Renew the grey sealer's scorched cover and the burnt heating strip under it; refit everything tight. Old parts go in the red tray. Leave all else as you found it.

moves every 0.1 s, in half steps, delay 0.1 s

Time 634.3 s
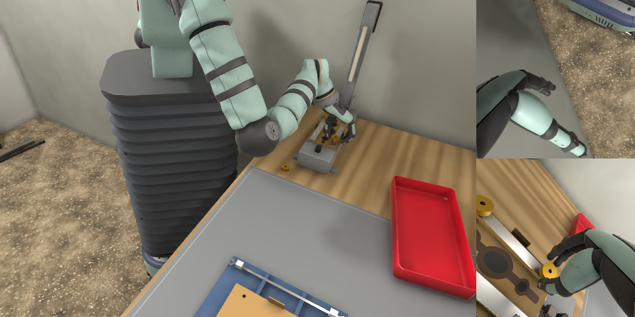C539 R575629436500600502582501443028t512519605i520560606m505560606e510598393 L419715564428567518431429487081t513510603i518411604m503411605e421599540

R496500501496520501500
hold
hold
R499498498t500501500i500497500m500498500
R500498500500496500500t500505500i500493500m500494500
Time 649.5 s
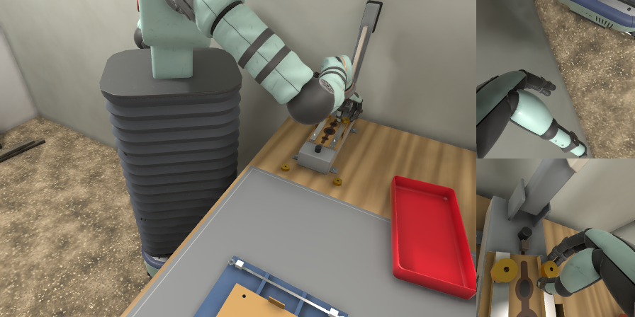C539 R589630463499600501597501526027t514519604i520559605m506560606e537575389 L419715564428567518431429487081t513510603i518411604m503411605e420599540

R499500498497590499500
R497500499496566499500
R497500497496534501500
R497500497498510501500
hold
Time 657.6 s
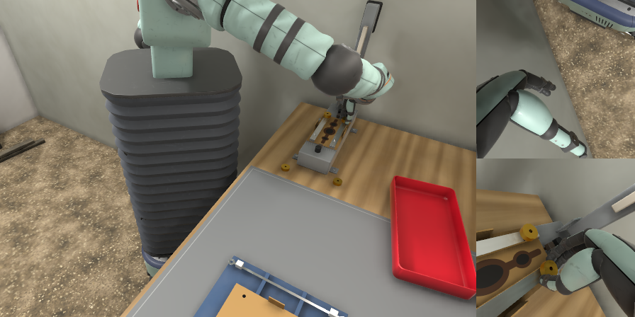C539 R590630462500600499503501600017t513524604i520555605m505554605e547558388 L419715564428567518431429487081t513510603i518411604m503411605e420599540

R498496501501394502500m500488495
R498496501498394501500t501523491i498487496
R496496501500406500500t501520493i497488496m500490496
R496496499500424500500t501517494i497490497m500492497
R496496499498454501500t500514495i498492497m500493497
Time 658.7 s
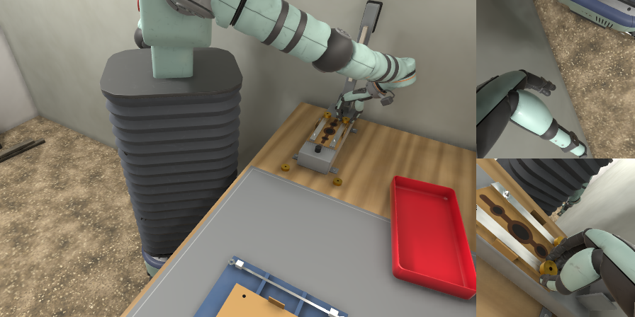C539 R590630463500600500415500552017t513524604i520554605m505554605e552561421 L419715564428567518431429487081t513510603i518411604m503411605e420599540

R497496499500502500500t501513496i499493498m500494498
R497496499500508500500t500502500i500499500m500499500
R497496499500522500500t500499500i500501500m500501500
R497498499500544500500t500498500i500502500m500502500e497500440
R499498496500566500500t500499500i500503500m500502500
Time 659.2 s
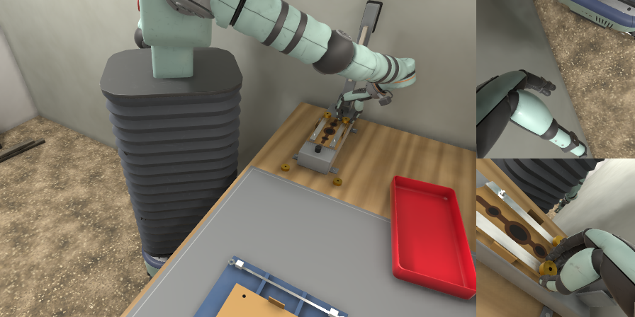C539 R590630463500600500419500559019t513523605i521555605m506555605e552561418 L419715564428567518431429487081t513510603i518411604m503411605e420599540

R499498496500588500500t501498500i500503500m500503500
R499498498500604500500t501498500i500503500m500503500
R499498498502610499500e476484403
R497498499502606499500t500499500i499501500m500502500
R496496499502594499500
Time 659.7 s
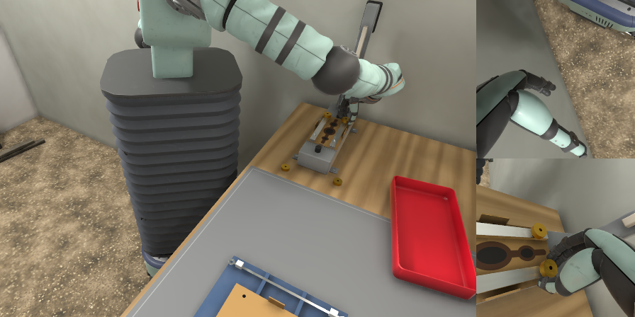C539 R590630462500600499490501599026t513520604i521559605m506559605e548560392 L419715564428567518431429487081t513510603i518411604m503411605e421599540

R496496501502582499500e496476470
R493498504503582501500e475532475
R496498501500590500500e459574484
R501496497499600498500
R505496496499608496500
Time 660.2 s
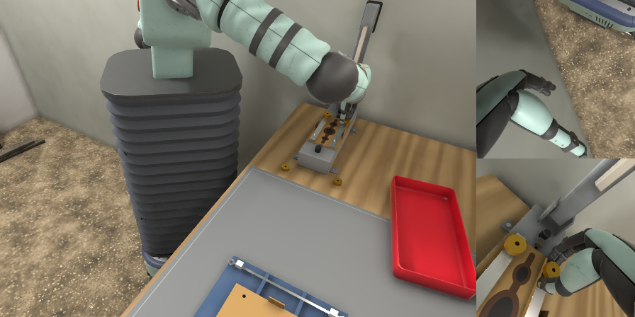C539 R589630463498600499567502574027t513520605i520559605m506560605e543562384 L419715564428567518431429487081t513510603i518411604m503411605e420599540

R504496499499610496500
R502496499499612498500
R500498500497606499500
R497498499497588499500
R497500499496562499500e485532564
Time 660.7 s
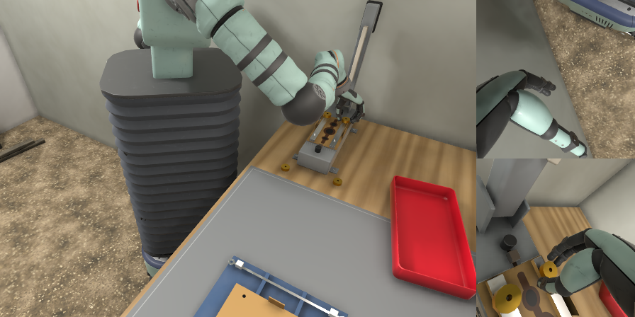C539 R590630463500600501599501483027t513520605i520559605m506560605e536581398 L419715564428567518431429487081t513510603i518411604m503411605e420599540

R497500499496530501500
R499498498498508501500
R499498496
hold
Rt499505500i500496500m500495500
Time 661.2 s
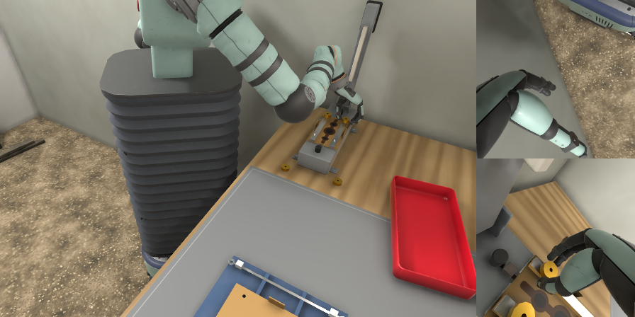C539 R590630463500600500590500456027t513520605i520559605m506560605e534585406 L419715564428567518431429487081t513510603i518411604m503411605e420599540

R498498501500498500500i500495500
R500498500500496500500t500505500i500495500m500495500
R499498498500492500500t501510497i500496499m500496498
R499498498500488500500t503527489i498489496m499488494
R499498498500482500500t505538480i497483493m499483491
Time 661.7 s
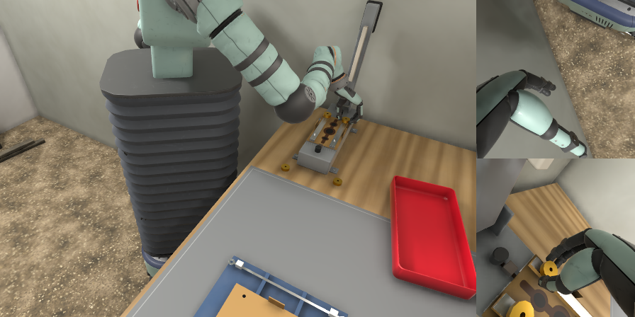C539 R589630463500600500591500459020t513523605i520555605m506555605e534585405 L419715564428567518431429487081t513510603i518411604m503411605e420599540

R499496498500470500500t504535481
R501496497500452500500t503535481i498482493m499483492
R501496497500434500500t502533483i499482493e518456439
R501496497500414500500t501531485i499484494m499485493
R501496497501398502500t500528488i499487496m500487495
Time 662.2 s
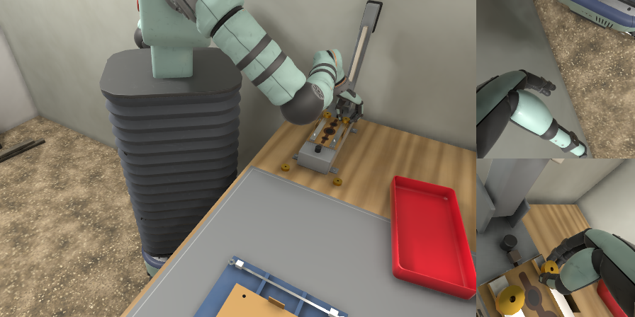C539 R589630463500600500600500495016t515526604i520554605m505554604e536579395 L419715564428567518431429487081t513510603i518411604m503411605e420599540

R501496497501392502500t499523491i498491497m500489496
R499496498503396501500t498519493i498493498m500491497
R499496498503408501500t498516494i498494498m500493497e535422486
R501496497503416501500t498514496i499495499m501493498
R503496497502422499500t499513496m501492497
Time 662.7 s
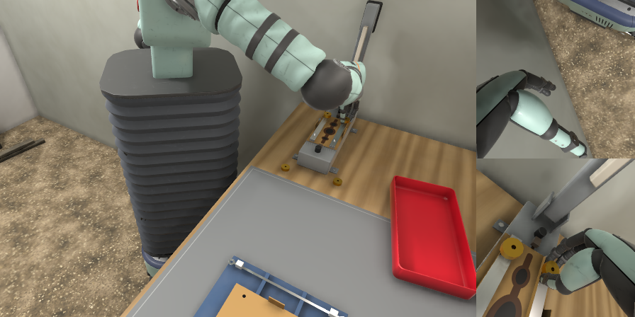C539 R589630463499600499563501578016t513525604i520554605m504555605e543561384 L419715564428567518431429487081t513510603i518411604m503411605e420599540

R506496498500424500500t499518494i499492498m501490496
R502496499500420500500i498491497m500490496
R500496500503410501500i498490497
R501496502503398501500t500518494
R499496503502394499500
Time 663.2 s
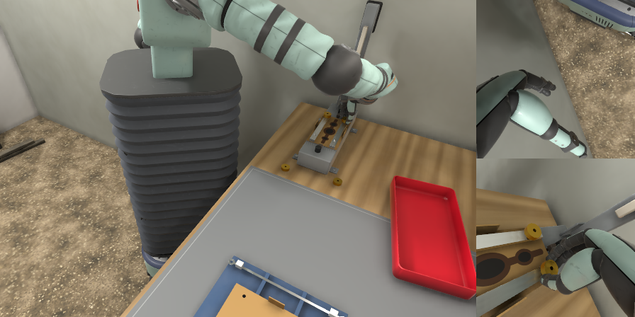C539 R590630462500600499491501600017t512526604i520555605m505555605e547559391 L419715564428567518431429487081t513510603i518411604m503411605e420599540

R499496503500396500500
R498496501500410500500
R498496501500428500500
R496496501498458501500
R496496501497484499500
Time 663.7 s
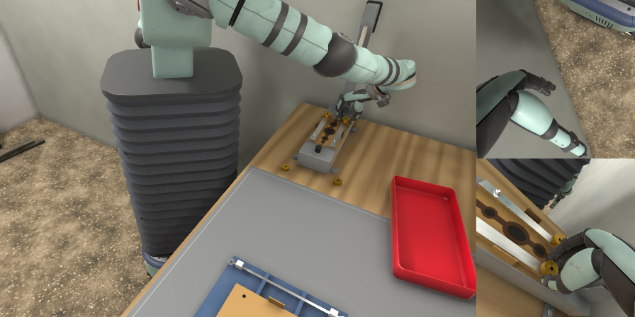C539 R590630462500600501418499557017t512525604i520555605m505555605e552561418 L419715564428567518431429488081t513510603i518411604m503411605e420599540

hold
Rt502518494i498492497m500492497
Rt502514496i499493498m500494498
R498496501500508500500t501505498i500498499m500498499
R498496501500516500500t499500500i500501500m500501500
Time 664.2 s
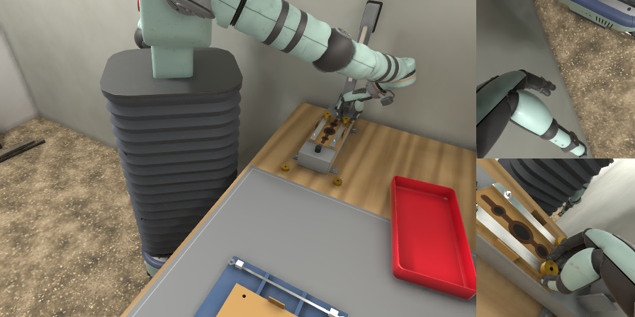C539 R590630463500600500414500552017t512525604i520554605m505555605e552561421 L419715564428567518431429487081t513510603i518411604m503411605e420599540

R497496499500536500500t499499500m500501500
R499496498500556500500t500499500i500502500m500502500e494500426
R499498498500578500500t500499500i500502500m500502500
R497498497500598500500t501497500i500504500m500503500
R497498497502608499500i500502500m500502500e475490394
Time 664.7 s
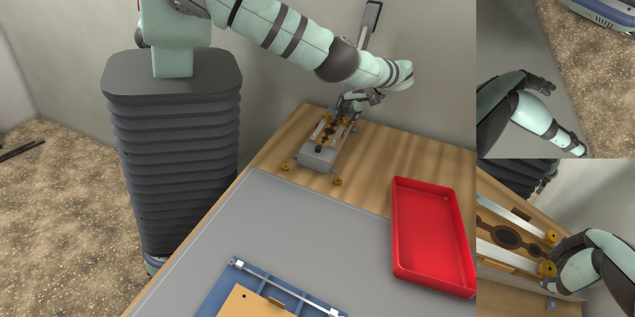C539 R590630463500600499443501582022t511522604i521557605m505557605e551561405 L419715564428567518431429487081t513510603i518411604m503411605e420599540

R499498498502608499500
R499496498502596499500t501499500m500501500
R498496501502582499500i499500500
R494498502502574499500e495484478
R495498504503578501500e470544478
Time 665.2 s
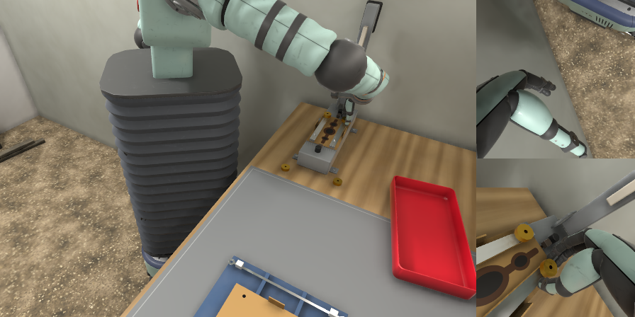C539 R590630462500600499532501595027t512520604i521559605m505559605e547554386 L419715564428567518431429487081t513510603i518411604m503411605e420599540

R498496501500586500500
R503496497499596498500e462582506
R503496497499606498500
R503498497499610498500
R502496499497610497500
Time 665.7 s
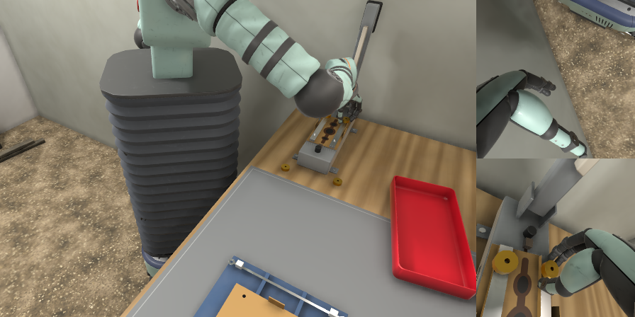C539 R589630463498600501592501539027t512519604i520559605m505559605e539570386 L419715564428567518431429487081t513510603i518411604m503411605e420599540

R500498500497598499500
R498498501497580499500e485544575
R497500499496552499500
R497500497496522501500
hold
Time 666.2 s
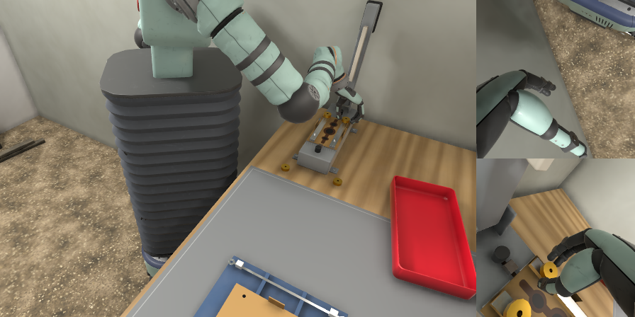C539 R590630463500600501592500462027t512519604i520559605m505559605e535584404 L419715564428567518431429488081t513510603i518411604m503411605e420599540

hold
Rt500501500
R498498501500498500500t500505500i500496500m500495500
R500498500500496500500
R499498498500494500500t500505500i500496500m500495500
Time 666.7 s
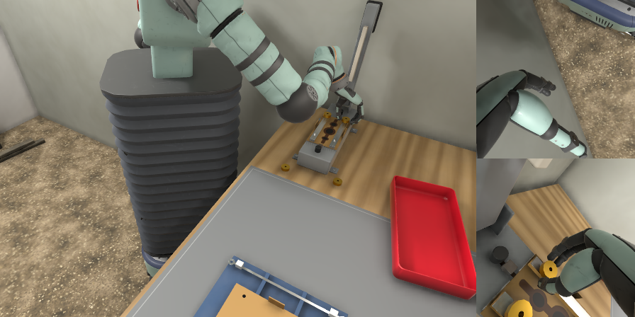C539 R589630463500600500592500460025t512521604i520558605m505559605e535584405 L419715564428567518431429487081t513510603i518411604m503411605e421599540

R499496498500490500500t501505499i500499500m500499500
R499496498500482500500t502523492i499491497m500491496
R500498500500474500500t505537481i498482493m499483491
R500498500500458500500t505537480i498482493m499482491
R501496497500442500500t504536481i497482493
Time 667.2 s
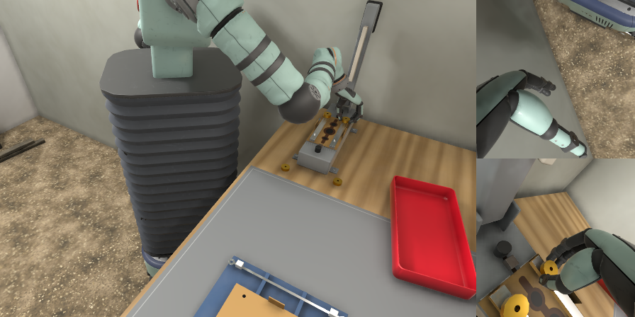C539 R589630463500600500596500473016t513525604i520554605m505554604e535582401 L419715564428567518431429487081t513510603i518411604m503411605e420599540

R501496497502422499500t503533483i497483494e518446435
R502496499502404499500t503530486i497484495m500485494
R500496500501396502500t502526489i498488496m500488495
R500498500501394502500t501521492i498491497m500491496
R498498501503404501500t500515495i499493498m500493497
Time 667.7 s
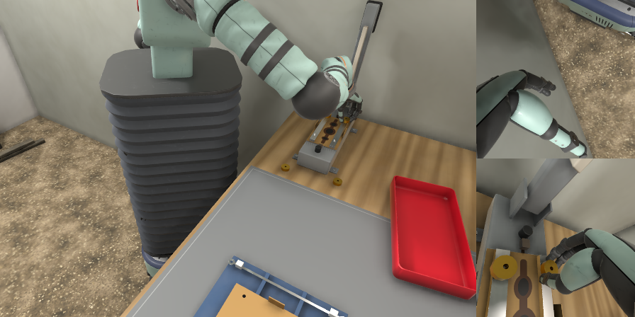C539 R589630463500600499588501548016t513525604i520554605m505554605e540568386 L419715564428567518431429487081t513510603i518411604m503411605e420599540

R498496501503416501500t500510497i499495499m500495499e538424506
R502496499500422500500t500508498i499495499m500496499
R504496499499424498500t502511497m500493498
R500496500500420500500t501516495i499492497m500492497
R500496500503410501500t500518494i499490497m500492497
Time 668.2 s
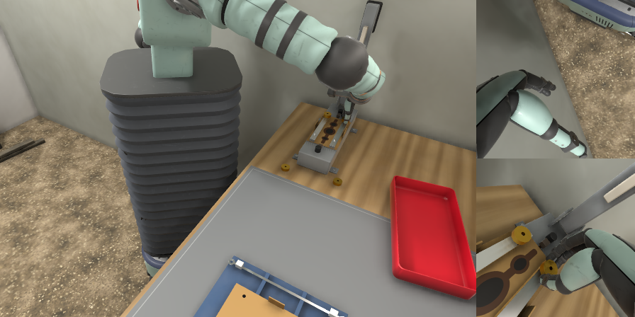C539 R590630462500600499526501596018t514524604i520555605m505554605e547554387 L419715564428567518431429487081t513510603i518411604m503411605e421599540

R498498501503400501500t500520493i498490497m500491496
R498496501500396500500i498489497m499490496
R498496501500394500500
R498496501500406500500
R496496501500424500500t500519493
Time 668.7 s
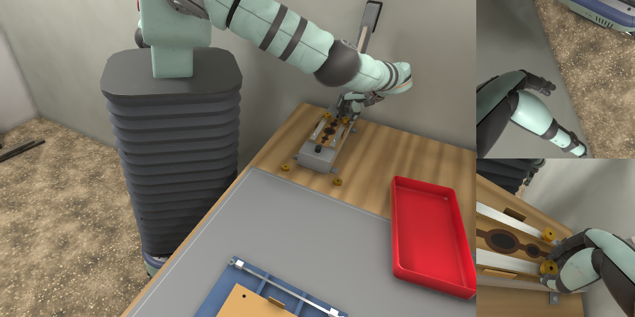C539 R590630462500600501439499580016t513525604i520555605m505554605e551561407 L419715564428567518431429487081t513510603i518411604m503411605e421599540

R496496499497452499500t500518494i498490497m501491497
Rt500517494i498491497m501492497
Rt500516495m500493497
Rt499515495i499493498
Rt499514496m500494497
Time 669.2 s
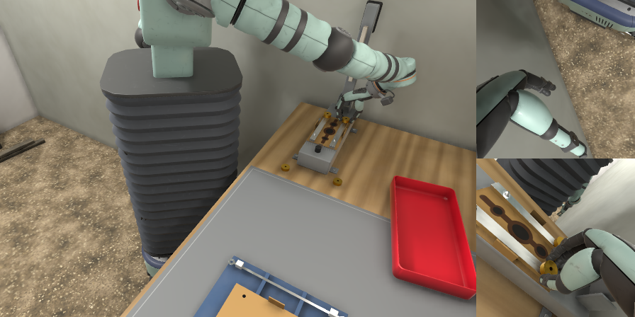C539 R590630463500600500415500552017t513525604i520555605m505554605e552560421 L419715564428567518431429487081t513510603i518411604m503411605e421599540

hold
hold
Rt501515495
hold
hold
R497496499500506500500t501510497i499495498m500495498
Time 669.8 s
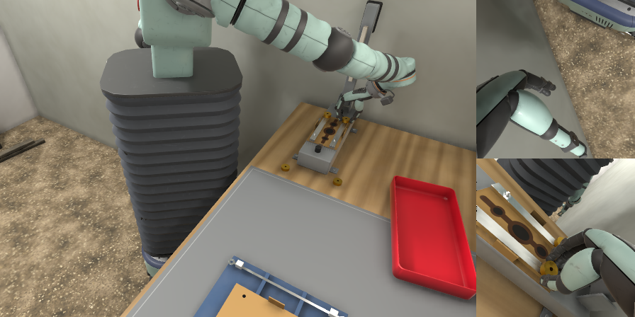C539 R590630463500600500415500552017t512524604i520554605m505555605e552560421 L419715564428567518431429487081t513510603i518411604m503411605e421599540

R496496499500518500500t500502500i500499500m500499500
R497496499500538500500t500499500i500501500m500501500
R497496499500558500500t500499500i500502500m500502500
R497496499502580499500t501499500i500502500m500502500
R499498498502600499500t501498500i500503500m500503500
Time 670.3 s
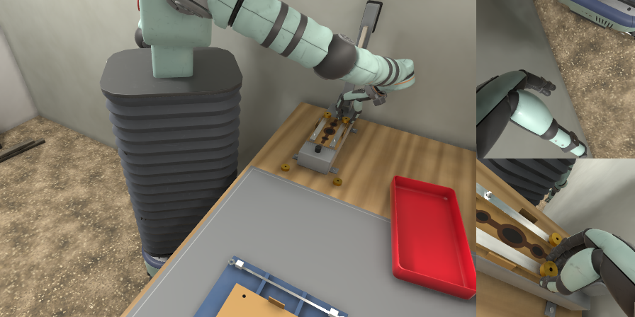C539 R589630463500600499432501573021t511522605i520556605m506556605e551561410 L419715564428567518431429487081t513510603i518411604m503411605e421599540

R499498496500608500500t501498500m500503500e475490399
R499498498500608500500t501497500m500502500
R497498499502598499500i500501500
R496496501502586499500t500499500
R494496502502582499500e483508474
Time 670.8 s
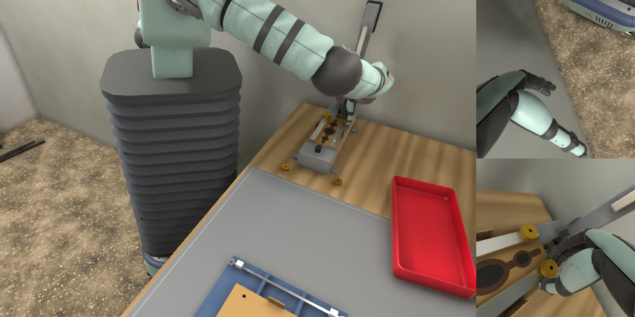C539 R590630462500600498521502598027t512519605i520559605m506559605e546557387 L419715564428567518431429487081t513510603i518411604m503411605e421599540

R495498504502588499500e458568480
R500498500501596497500
R505496496499606498500
R503496497499610498500
R502498499497610499500
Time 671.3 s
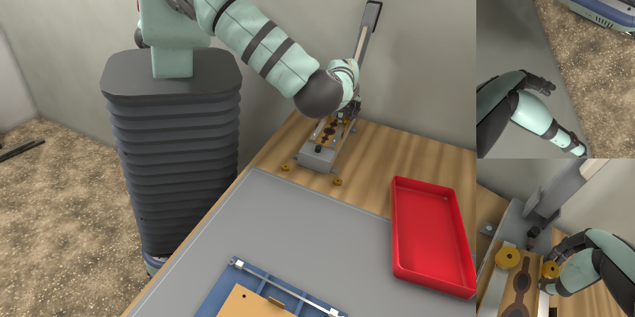C539 R589630463499600500588501548028t512519605i520559605m506559605e539570385 L419715564428567518431429487081t513510603i518411604m503411605e420599540

R502498499497606499500t501500500i500501500
R499498498497590499500
R497498499496568499500
R497500497496538499500
R497500497
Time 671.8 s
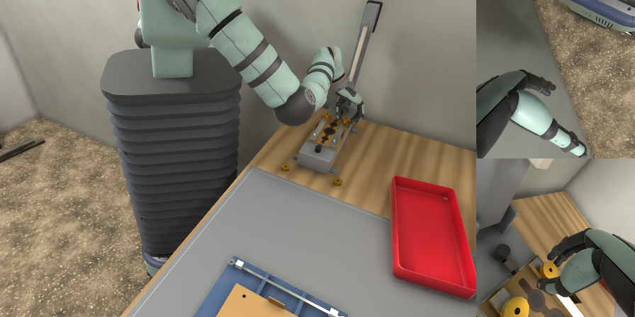C539 R589629463500600501593501464028t513519605i520560605m506559605e533586404 L419715564428567518431429487081t513510603i518411604m503411605e421599540

R497498497498502501500
R499498498
Rt500504500i500497500m500497500
R500498500500498500500t500506500i500495500m500495500
R498498501500496500500
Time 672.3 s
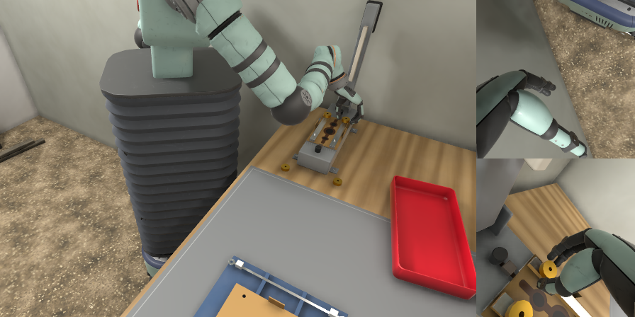C539 R589630463500600500591500458027t513519605i520559605m506559605e532587406 L419715564428567518431429487081t513510603i518411604m503411605e421599540

R497498499500492500500t500501500i499500500m499500500
R499498498500490500500t502522492i498491497m499490496
R499498498500482500500t505538480i497481493m499481491e510486480
R499496498500472500500t506542475i497478491m499479489
R501496497500456500500t505538478i498480492m499481490
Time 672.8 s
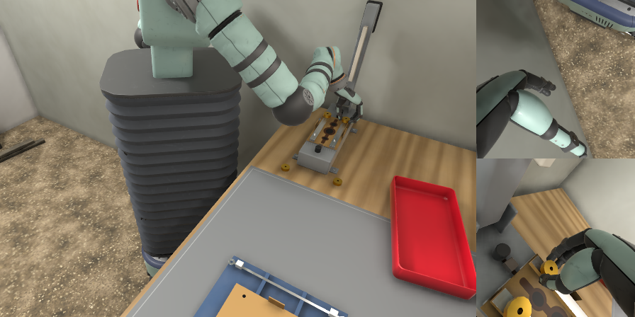C539 R589630463500600500594500467017t514525604i519555605m505554605e533585403 L419715564428567518431429487081t513510603i518411604m503411605e420599540

R502496499500440500500t503537479
R499496498501418502500t501534482i499482493m498483492
R500496500503402501500t500529487i497487496m500487495e523432429
R500496500503396501500t501521491i497490497m500491496
R498498501501394502500t501516494i499493498m500493497
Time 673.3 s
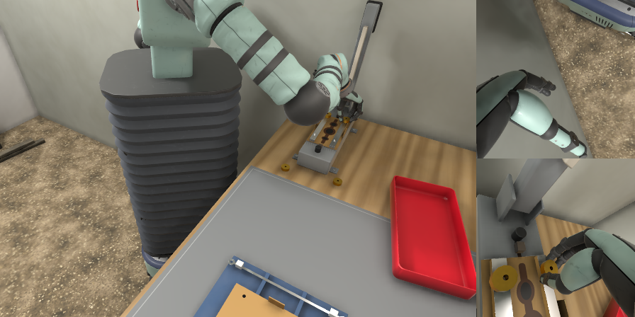C539 R589630463500600500595500530016t512526604i520554605m505554605e537574388 L419715564428567518431429487081t513510603i518411604m503411605e420599540

R498498501500402500500t501511497i499494499m500494498
R498496501503412501500t501509498i499495499m500495499e539426504
R500496500501416502500t502514496i498493498m500492497
R502496499500418500500t504516495i499492498m500491497
R500496500502414499500
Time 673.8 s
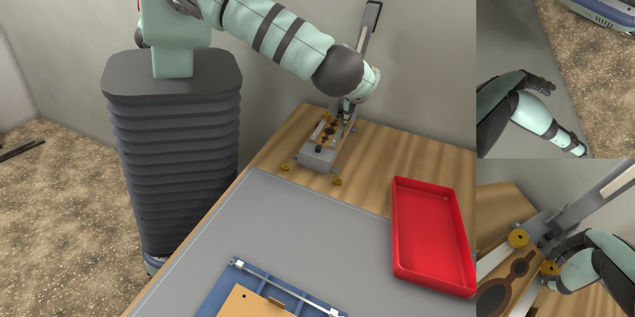C539 R589630462499600499536501593017t512525604i520555605m505555605e546556385 L419715564428567518431429487081t513510603i518411604m503411605e420599540

R498496501502404499500t502519493i498490497m500491497
R496496501502396499500t501520493
R496496501501394502500t501519493
R496496501500398500500
R496496501500414500500
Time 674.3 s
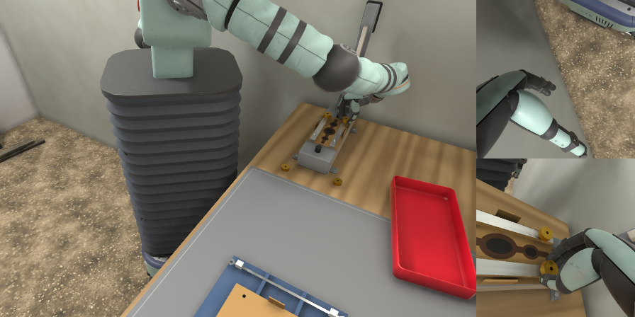C539 R590630462500600500449500586017t513525604i520555605m505555605e550562403 L419715564428567518431429487081t513510603i518411604m503411605e420599540

R496496501497436499500
R496496499497464499500
hold
Rt501518494i499492498m500492497
hold
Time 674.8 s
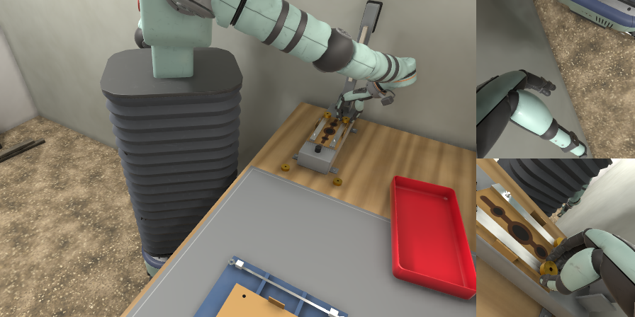C539 R589630463499600501414499551017t513524604i520554605m505554605e552561421 L419715564428567518431429488081t513510603i518411604m503411605e420599540

R497496499499502498500t501513496i499495498m500495498
R497496499499510498500t501504499i500499499m500498499
R497496499498520501500t500499500i500501500m500501500
R497496499500540500500t500499500i500501500m500501500e499498448
R497498499500562500500t501499500i499502500m500502500
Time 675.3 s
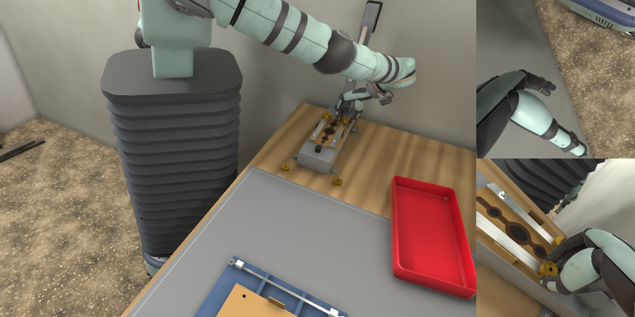C539 R589630463500600500418500557019t512523604i520555605m505555605e552561418 L419715564428567518431429487081t513510603i518411604m503411605e420599540

R497498497500584500500t501498500i499503500m500503500
R499498498500600500500t501497500i500503500m500503500
R499498498500606500500i500502500
R497498499500606500500m500502500e482472420
R497496499501596497500i500501500
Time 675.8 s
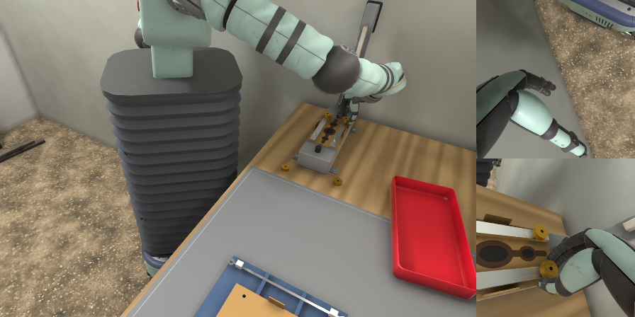C539 R590630462499600498484501599026t513519604i520559605m505558605e548560393 L419715564428567518431429487081t513510603i518411604m503411605e421599540

R496496499503584497500
R492496503503578501500e485504475
R495496504503582501500e462562481
R500496500501592497500
R504496499499602498500
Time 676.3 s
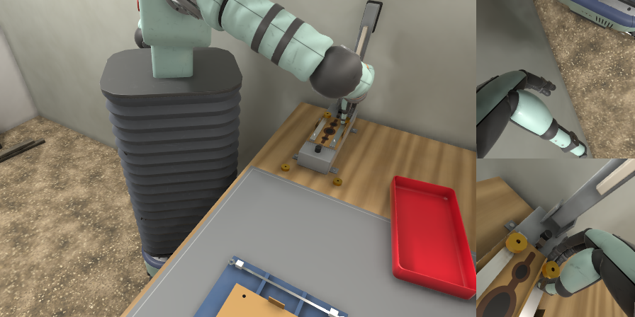C539 R589630463498600499561502579028t513519604i520559605m505560605e544559384 L419715564428567518431429487081t513510603i518411604m503411605e421599540

R502496499499608498500
R500498500499610498500
R500498500497606499500
R500498500497590499500
R498498501497568499500
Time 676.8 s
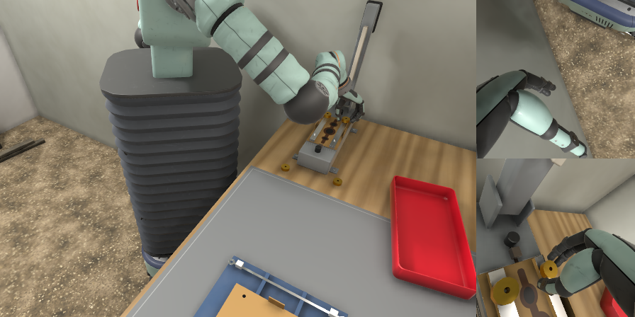C539 R589630463499600501600501493028t513519604i520559605m505560605e536579395 L419715564428567518431429487081t513510603i518411604m503411605e421599540

R497498499497538499500
hold
R497498499498502501500
hold
hold
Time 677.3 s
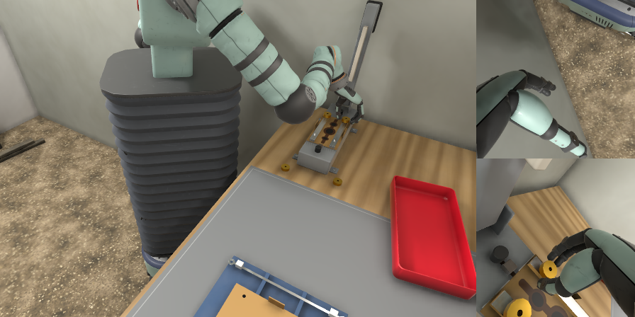C539 R589629463500600500592500461028t513519604i520559605m505560605e534585404 L419715564428567518431429487081t513510603i518411604m503411605e421599540

hold
hold
R500498500
R502498499
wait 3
Rt500505500i500496500m500495500
R499498498500496500500
